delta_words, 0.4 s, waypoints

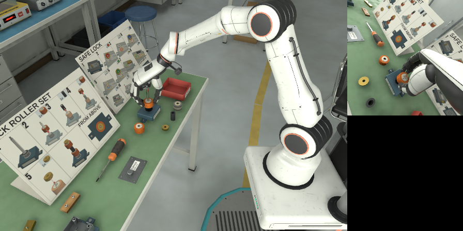R -113 758 899, 1 100 0, -99 0 -17, 36, tips 20 37 177, 34 94 178, 9 94 178, -15 61 79, -31 59 72. Camera 1654, 0 69 73, 100 0 0

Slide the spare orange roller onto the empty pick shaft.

R up 1 tipaway 0 open 8t500495500i500505500m500506500r500500501l501500501
